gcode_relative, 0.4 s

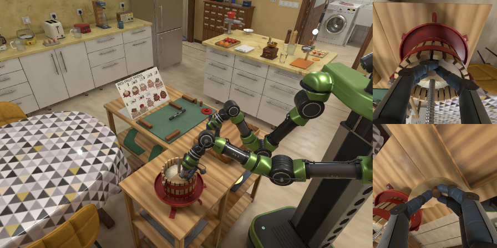R 519 -403 947, 16 -7 -98, -99 -1 -16, 7, tips 0 -12 144, 12 13 146, -12 11 145. L 724 -181 952, 8 -17 -98, 90 44 -1, 2, tips 0 9 144, 12 -2 145, -12 -18 146. Base. Camera 981 543 1844, -26 -76 -60, -95 30 2

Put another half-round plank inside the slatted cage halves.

T1 G91 G1 X0.0 Y0.0 Z0.0 A0.0 B0.0 C0.0 S0.0
T2 G91 G1 X-0.5 Y-0.6 Z-4.8 A0.0 B0.0 C0.0 S0.0
